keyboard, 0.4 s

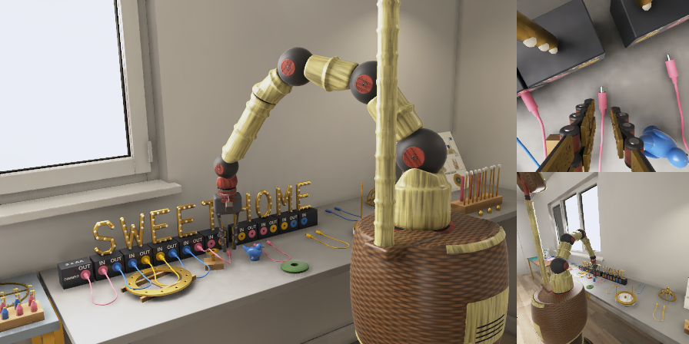R -121 625 1630, -1 100 5, 98 0 18, 22. Base. Camera 671, -1 22 97, 100 3 0

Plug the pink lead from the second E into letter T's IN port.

> f22
